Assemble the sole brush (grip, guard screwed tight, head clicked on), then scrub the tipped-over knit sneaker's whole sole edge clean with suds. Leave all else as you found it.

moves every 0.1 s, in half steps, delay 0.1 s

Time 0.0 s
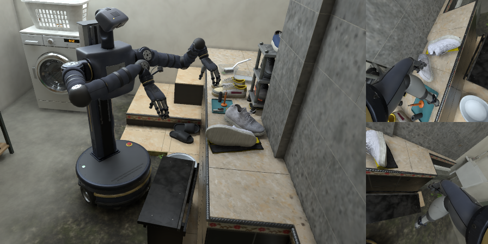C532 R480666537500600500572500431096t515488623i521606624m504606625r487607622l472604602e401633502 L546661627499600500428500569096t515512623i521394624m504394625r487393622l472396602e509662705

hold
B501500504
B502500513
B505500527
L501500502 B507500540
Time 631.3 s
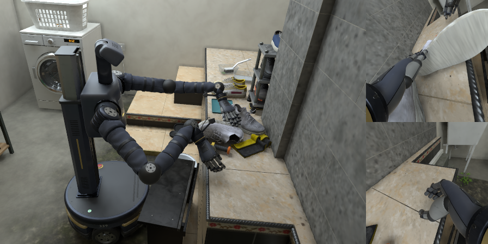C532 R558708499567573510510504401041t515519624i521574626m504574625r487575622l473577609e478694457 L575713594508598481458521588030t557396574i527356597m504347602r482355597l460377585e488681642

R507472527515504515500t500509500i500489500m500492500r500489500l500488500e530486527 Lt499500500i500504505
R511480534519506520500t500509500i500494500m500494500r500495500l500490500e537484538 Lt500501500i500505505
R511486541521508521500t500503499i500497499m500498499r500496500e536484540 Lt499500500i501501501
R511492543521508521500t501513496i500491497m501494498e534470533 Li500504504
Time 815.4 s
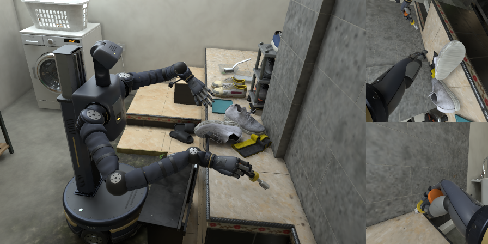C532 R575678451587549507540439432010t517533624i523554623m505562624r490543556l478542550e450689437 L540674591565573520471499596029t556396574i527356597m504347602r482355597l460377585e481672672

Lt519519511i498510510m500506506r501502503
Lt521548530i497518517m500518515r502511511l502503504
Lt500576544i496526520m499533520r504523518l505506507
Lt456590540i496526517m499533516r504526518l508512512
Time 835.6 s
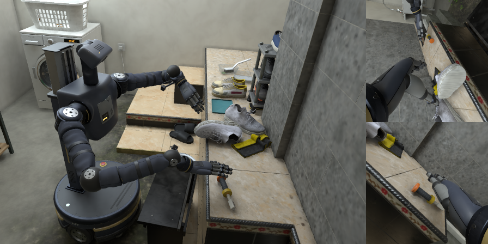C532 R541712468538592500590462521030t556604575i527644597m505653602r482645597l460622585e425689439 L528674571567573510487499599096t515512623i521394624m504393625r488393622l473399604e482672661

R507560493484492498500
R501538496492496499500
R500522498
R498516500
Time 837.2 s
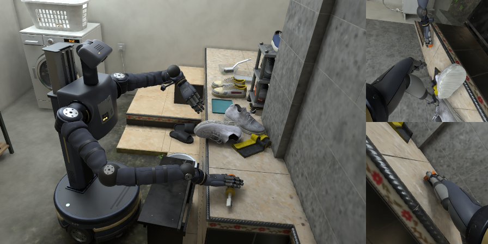C532 R558730469540591492588464529031t558603574i526645595m505653602r482645597l460622585e439693452 L528674571567573510487499599096t515512623i521394624m504393625r488393622l473399604e482672661

R508476501
R502454500
R500438500t498501500i501499500
R500428500t498501500
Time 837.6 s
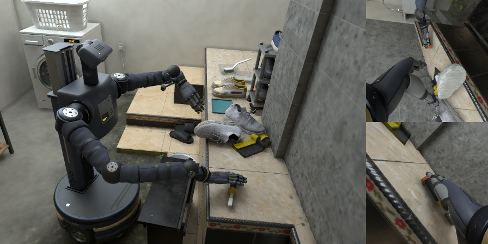C532 R560725469540591491589464529030t557603575i526644596m505653602r482645597l460622585e441690453 L529674571567573510487499599096t515512623i521394624m504393625r488393622l473399604e482672661

R500434500t500501500
R500452500
R500474500
R500490500t501500500
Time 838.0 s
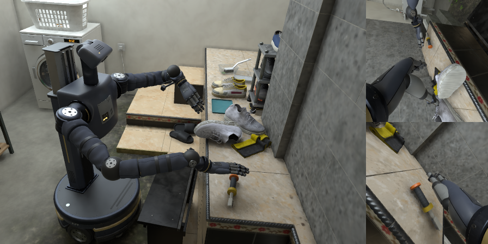C532 R560711469540591491589464529029t556604575i527643597m505653602r482645597l460623585e442685452 L528674571567573510487499599096t515512623i521394624m504393625r488393622l473399604e482672661

hold
hold
hold
R498502500504506499500t498501500
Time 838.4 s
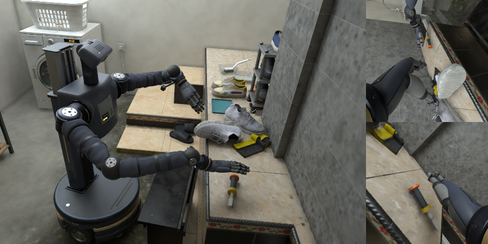C532 R560710469540591491589464529030t557603574i527643597m505653602r482645597l460623585e442684452 L528674571567573510487499599096t515512623i521394624m504393625r488393622l473399604e482672661

R494506503508512499500e493502493
R491512507514520498500
R489516509518528500500t501500500
R487520512522534499500
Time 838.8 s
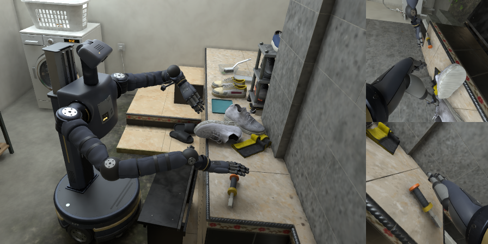C532 R559711470540591493590462519029t556604574i527643597m505653602r482645597l460623585e441685450 L528674571567573510487499599096t515512623i521394624m504393625r488393622l473399604e482672661

R485520512524536499500
R483522512524536499500t499500500
R485520512522534499500t498501500
R489520509518528500500
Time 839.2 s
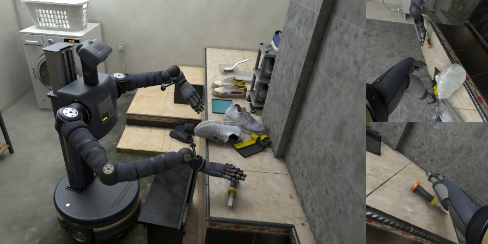C532 R556716473539592499591461488030t557603574i527643597m505653602r482645597l460623585e439692451 L528674571567573510487499599096t515512623i521394624m504393625r488393622l473399604e482672661

R493518507512520500500t499500500
R496518503506510501500
R496518503
R498518500
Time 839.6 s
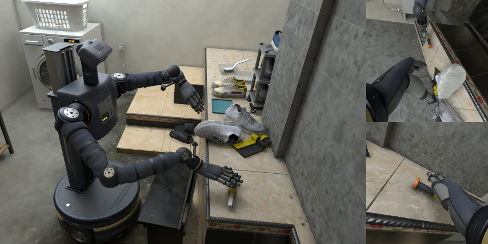C532 R554720474539592502588463470029t555604574i527643597m505653602r482645597l460623585e438697453 L528674571567573510487499599096t515512623i521394624m504393625r488393622l473399604e482672661

R500516500
R512512498
R522508497
R528504494t500501500
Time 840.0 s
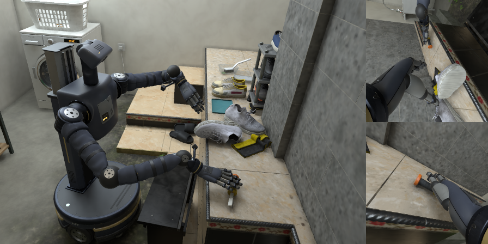C532 R555724474539592502588463470030t556603574i527643597m505653602r482645597l460623585e439698454 L528674571567573510487499599096t515512623i521394624m504393625r488393622l473399604e482672661

R527504492
R527504492
R527504492
R527502492
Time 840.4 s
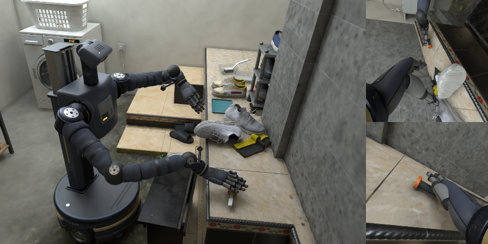C532 R561725473539592502588463471029t556604574i527643597m505653602r482645597l460623585e443697458 L528674571567573510487499599096t515512623i521394624m504393625r488393622l473399604e482672661

R524498495
R514492496e511486507
R504480499e504486497
R492454499e496482484
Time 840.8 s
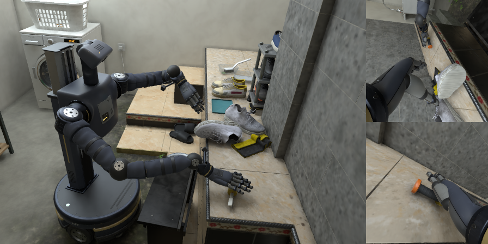C532 R566725472539592502588463471029t556604574i527643597m505653602r482645597l460623585e447694462 L529674571567573510487499599096t515512623i521394624m504393625r488393622l473399604e482672661

R484432502e491476477
R480422501
R482426500
R486444502
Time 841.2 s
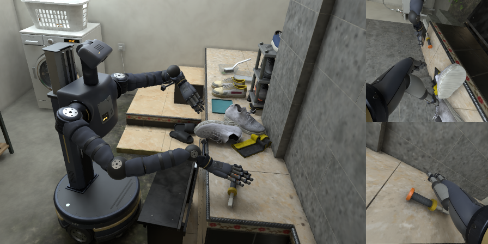C532 R563712472539592502588463470029t556604574i527643597m505653602r482645597l460623585e445689458 L528674571567573510487499599096t515512623i521394624m504393625r488393622l473399604e482672661

R492464501
R496484501
hold
hold
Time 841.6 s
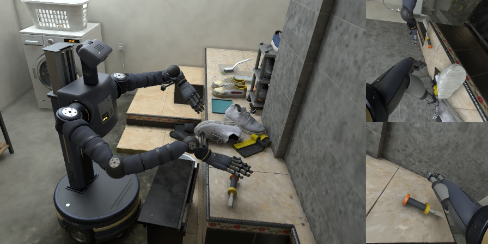C532 R561703472539592502588463470029t556604574i527643596m505653602r482645597l460623585e445686456 L528674571567573510487499599096t515512623i521394624m504393625r488393622l473399604e482672661

hold
Rt510492505i499496506m500498503r500498502
Rt522467521i498486515m500487512r501480515l501492507
Rt514437539i498476521m501470520r504429519l506459519
Rt480415545i497469521m502464519r507403485l515425501
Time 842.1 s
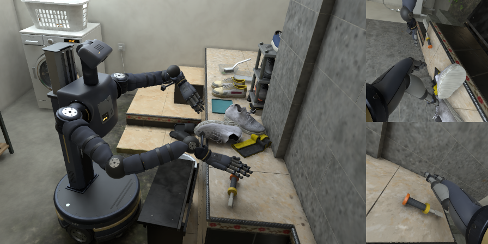C532 R561703472539592502588463470034t567595580i526639603m505649606r483639603l461621587e445686456 L528674571567573510487499599096t515512623i521394624m504393625r488393622l473399604e482672661

Rt442414530m501468511r506423451l516430471
Rt449444512i499486507l505460459
Rt467471499l506490474
Rt487490497r500500494l504500490
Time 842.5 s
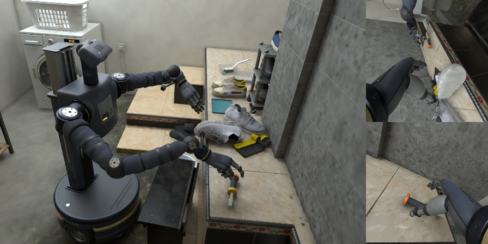C532 R561703472539592502588463470096t528498626i524608623m506609625r490540572l475539571e445686456 L528674571567573510487499599096t515512623i521394624m504393625r488393622l473399604e482672661

Rt493504500i500493501m500495500l502500495
R500500500496502499500t497513501i500485501m500487500l501500497
R500500502490504497500t499514501i500486501
R503502506482508498500i500488500m500488500
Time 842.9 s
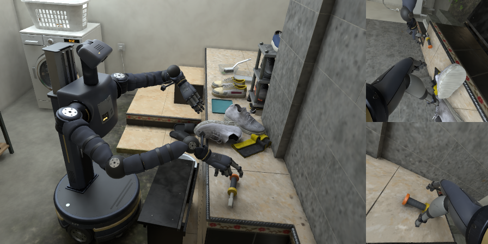C532 R561703472540592501588462470091t515494624i524598625m506601625r490540566l478539560e445686456 L528674571567573510487499599096t515512623i521394624m504393625r488393622l473399604e482672661

R503504506475510497500i500488500m500488500
R503504508471512498500i500489500m500488500
R503506506469512498500t500502498i500488500m500488500
R503504506469512496500t500508499i500495500m500488500
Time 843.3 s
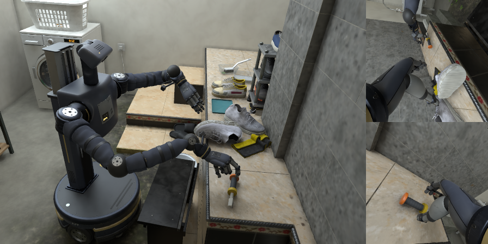C532 R562704472541590482585456471064t515504625i524582625m506585625r490540566l478539560e447687459 L528674571567573510487499599096t515512623i521394624m504393625r488393622l473399604e482672661

R503506506469512496500t500511500i500495500m500495500
R503508508469512496500t500512500i500496500m500495500e517498524
R503508506469514496500t500501500i500499500m500499500
R503506504469514496500t500504499i500496499m500494499r500500499l501500499
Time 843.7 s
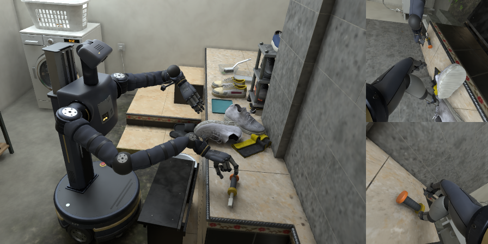C532 R562705473541582459581447475045t515515624i524574626m506575625r490540566l478539560e450687463 L528674571567573510487499599096t515512623i521394624m504393625r488393622l473399604e482672661

R504508503469512498500t500502500i500499500m500498500r501500500l501500500
R504510503473510497500t500505500
R507512505479508497500t500501500
R508516501488506498500t500508499i500496499m500497499r499500499l500500499
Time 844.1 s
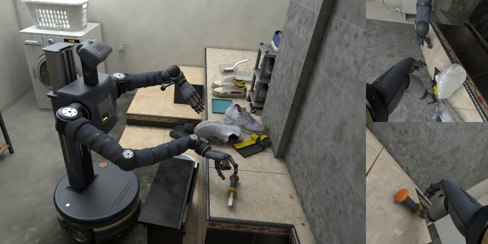C532 R563706473538569438577440480039t515518624i524572625m506572625r491540566l479539560e453688470 L528674571567573510487499599096t515512623i521394624m504393625r488393622l473399604e482672661

R510520499496502501500t500502500i500500499m500501500r499500500l500500499
R512522498t500505500i500498500m500498500
R512520496t500499501i500502501m500502501l500500501
R512520496
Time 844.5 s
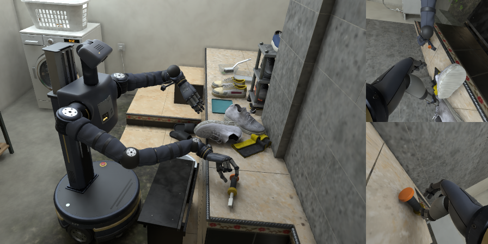C532 R565710472537565434577439481034t515522624i524571625m506571625r490540566l479539559e455689474 L528674571567573510487499599096t515512623i521394624m504393625r488393622l473399604e482672661

R510520499i500502500
R510516499t500499500
R510514497
R510512499
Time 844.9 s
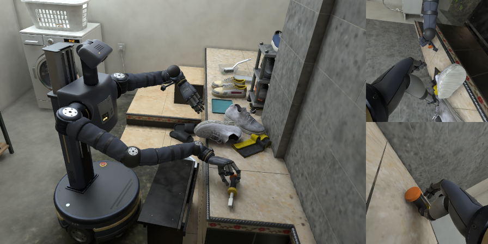C532 R568714472537566434577439481036t515522625i524572625m506572626r490540566l478539560e456690478 L528674571567573510487499599096t515512623i521394624m504393625r488393622l473399604e482672661

R508512499
R506508499
R504506499t500504500i500496500m500496500
R502504498t500505499i500498500m500497499l500500499
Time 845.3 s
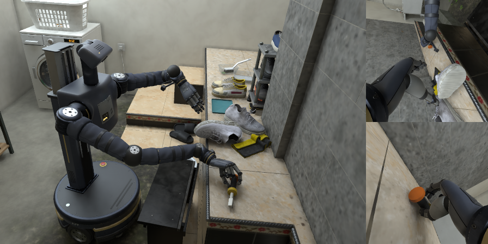C532 R570717472537566434577439482036t515521625i524572625m506572626r490540566l478539560e457691480 L528674571567573510487499599096t515512623i521394624m504393625r488393622l473399604e482672661

Rt501510498i500496499m500495498r500500498l500500498
R500502500t501515496i499493498m500493497r500500497l501500497
R500504500t501518495i499491498m500491497r500500497l501501497
Rr500500497
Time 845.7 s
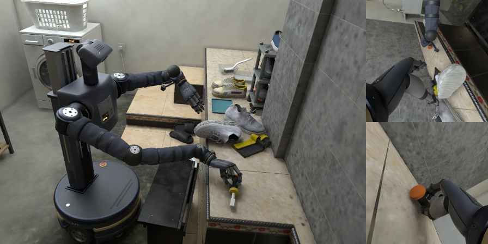C532 R570717471537566434577438482021t516531623i524568624m506566624r490540564l478539558e457691481 L528674571567573510487499599096t515512623i521394624m504393625r488393622l473399604e482672661

Ri499491498m500494499r500500497l501501498
Rt502511497r500500497l500500498
Rt502509498i499492498r500500497l500500498
Rt502511497i499491498r500501497l500500498
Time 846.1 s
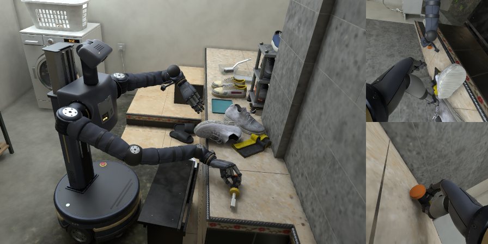C532 R570717472537565434577438482017t515534622i524567625m506565624r490540561l479540555e457691481 L528674571567573510487499599096t515512623i521394624m504393625r488393622l473399604e482672661

Rt502512497m500493498r500501497l500501498
Rt502513496i499489498m500492497l500501498
Rr500501498l500501498
R498502500500496502500
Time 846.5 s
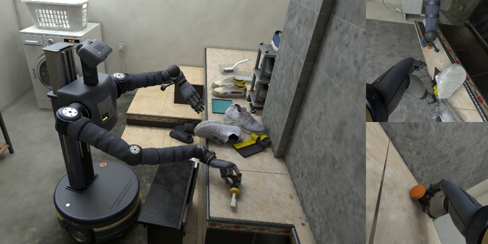C532 R570717472537565434577438482017t515534623i524567625m506565624r490541557l478541552e457691481 L528674571567573510487499599096t515512623i521394624m504393625r488393622l473399604e482672661

R494500501501490506500
R488500504502482514500m499491497r500502499
R485498506502476518500e481488446
R483498506503474522500t502511496i498490497m500492497
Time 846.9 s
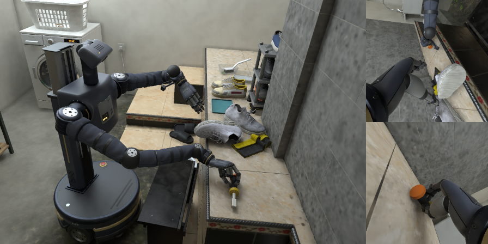C532 R568717472538568438582444489017t515534623i524567625m506564624r490543556l478541551e455691476 L528674571567573509487499599096t515512623i521394624m504393625r488393622l473399604e482672661

R485498506501474526500t502510497i499491497m500494497
R485498508501474526500t502508498i499492498m500495498
R485498508501476526500i499493498
R487498510500476528500m500496499
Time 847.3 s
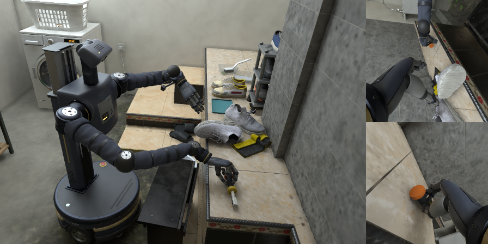C532 R565717474537576446591460506018t516532623i524566625m506563624r490543556l478541551e452687466 L528674571567573509487499599096t515512623i521394624m504393625r488393622l473399604e482672661

R487498512496476529500t502512496m500495498
R487500510496478529500
R487500510496478529500t502513496i499492498m500494498
R489498511494478529500t502510497m500495498
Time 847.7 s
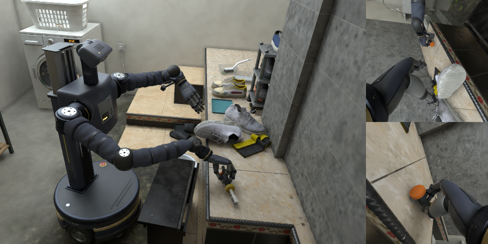C532 R562716477529581449595480523017t516533623i523567625m506563624r490543556l478541551e451682463 L528674571567573510487499599096t515512623i521394624m504393625r488393622l473399604e482672661

R490498513491478527500
R490498513491480527500
R490498513489480528500
R494500513488480528500
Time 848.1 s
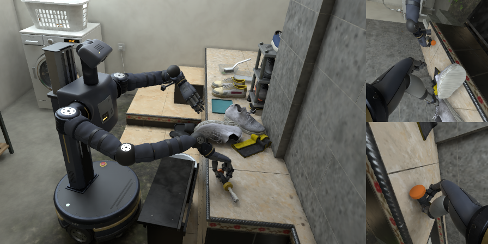C532 R559716479520583447592502539018t516532623i523566625m506563624r490543556l478541551e453677465 L528674571567573510487499599096t515512623i521394624m504393625r488393622l473399604e482672661

R499502510488480528500
R503502510487480526500
R503504510487482524500t501511497
R501504508490488517500t501514496i499491498m500494498
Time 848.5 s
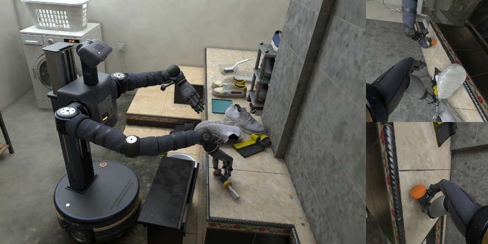C532 R559716481512580441583525551018t516532623i523566625m506563624r490543556l478541551e458673473 L528674571567573510487499599096t515512623i521394624m504393625r488393622l473399604e482672661

R501502504493492511500t501515496
R500502500t501517495i499490497m500494498
hold
Rm500493497
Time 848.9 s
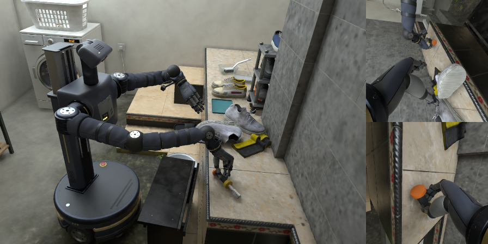C532 R559716482509578438578533553017t516532624i523566625m506563624r490543556l478541551e460671479 L528674571567573510487499599096t515512623i521394624m504393625r488393622l473399604e482672661

R500502498500500500500
hold
hold
R504504501500504500500t501508498i500495499m500496499
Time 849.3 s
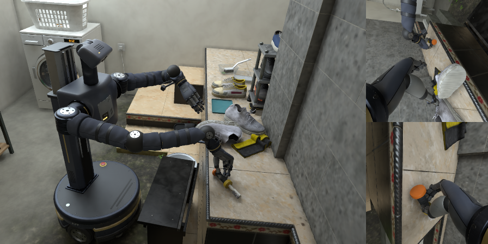C532 R559716482509578438578533554017t516532624i523566625m506563624r490543556l478541551e460671479 L528674571567573510487499599096t515512623i521394624m504393625r488393622l473399604e482672661

R508506503500508500500t501500500i500500501m499500500
Rt500499500i500502500m500502500
R504504499502502498500t501498500i500503500m500504500
R501504496505502489500t501497500i500504499m500505500
